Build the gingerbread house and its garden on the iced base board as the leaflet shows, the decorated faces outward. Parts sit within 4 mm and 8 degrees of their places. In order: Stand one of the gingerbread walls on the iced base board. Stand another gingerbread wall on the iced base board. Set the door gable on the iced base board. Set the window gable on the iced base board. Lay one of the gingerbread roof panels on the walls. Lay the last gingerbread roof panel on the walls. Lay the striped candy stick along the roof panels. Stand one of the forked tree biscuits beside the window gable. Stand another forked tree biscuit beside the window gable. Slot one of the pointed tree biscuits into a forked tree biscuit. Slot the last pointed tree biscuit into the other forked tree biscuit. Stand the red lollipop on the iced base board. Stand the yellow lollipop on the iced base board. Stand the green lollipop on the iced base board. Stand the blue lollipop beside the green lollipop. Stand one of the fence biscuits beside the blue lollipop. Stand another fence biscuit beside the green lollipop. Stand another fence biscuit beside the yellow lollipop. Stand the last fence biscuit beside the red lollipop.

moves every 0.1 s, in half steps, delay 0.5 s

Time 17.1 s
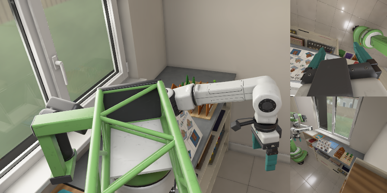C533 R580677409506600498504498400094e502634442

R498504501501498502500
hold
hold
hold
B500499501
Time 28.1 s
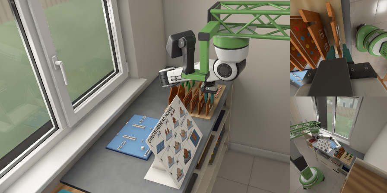C533 R578749611500600500589500455026e513671564

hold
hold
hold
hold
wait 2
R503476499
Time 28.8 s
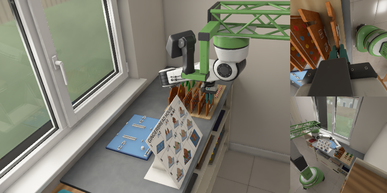C533 R578750611500600500589500455008e513672564

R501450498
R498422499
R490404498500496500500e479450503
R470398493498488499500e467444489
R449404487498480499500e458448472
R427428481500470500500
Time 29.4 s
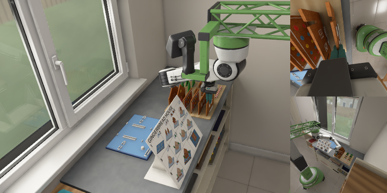C533 R578748611500600500589500455006e512671564

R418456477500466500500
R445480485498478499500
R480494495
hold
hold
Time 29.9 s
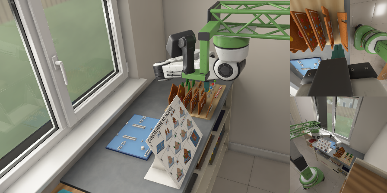C533 R572724609500600500593500462000e505659561

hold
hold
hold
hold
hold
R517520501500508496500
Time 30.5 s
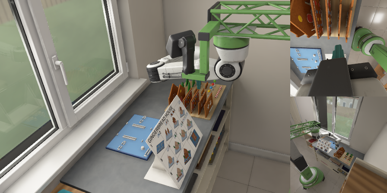C533 R560718607500600500597500477000e498656552

R534544503499516493526
R552560507498524490500
R561566506496528489500
R551566504497524492500e531538523
R534562503498516495500e525532514
R517548501499508497500e514524504
R506532501
R500514500
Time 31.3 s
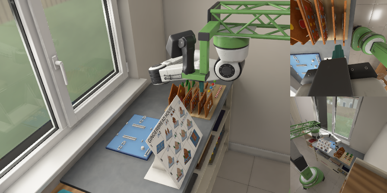C533 R567726607505600499594495467000e501662555

hold
R500500500
hold
R500502500
R500520500
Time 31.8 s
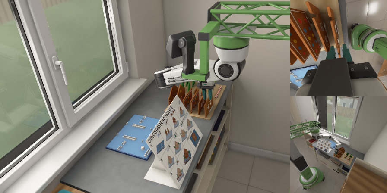C533 R575741608509600495589490455026e507670558

R499538502501500498500
R500542500
R498532499
R500518500
hold
R500500500
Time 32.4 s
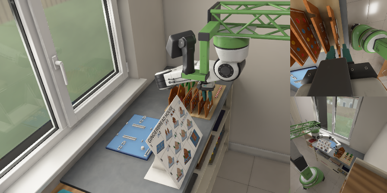C533 R575744608509600496589490455026e507671558

R500500500500500500474
hold
hold
hold
hold
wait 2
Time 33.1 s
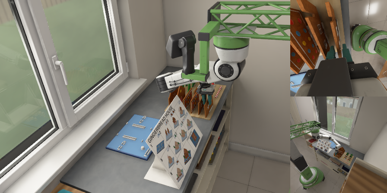C533 R575750608510599496589490455026e509675556

hold
hold
hold
R501478498
R501454498e490474507
